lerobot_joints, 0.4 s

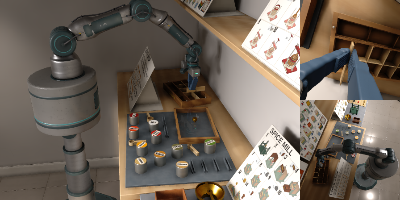R joints -11 68 66 5 46 -2, 705 143 91, -2 6 -100, -15 99 7, 2. Torso joints 410. Base. Camera 328 -1530 847, 7 90 -43, 99 -9 -4
{"j1.pos": -10.6, "j2.pos": 67.7, "j3.pos": 66.3, "j4.pos": 5.4, "j5.pos": 46.3, "j6.pos": -1.9, "grip.pos": 2, "t1.pos": 410.4, "forward.pos": 0.0, "left.pos": 0.0, "turn_left.pos": 0.0}

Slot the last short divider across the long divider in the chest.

{"j1.pos": -11.8, "j2.pos": 68.6, "j3.pos": 64.5, "j4.pos": 5.8, "j5.pos": 47.1, "j6.pos": -4.0, "grip.pos": 0, "t1.pos": 410.4, "forward.pos": 0.0, "left.pos": 0.1, "turn_left.pos": 0.0}
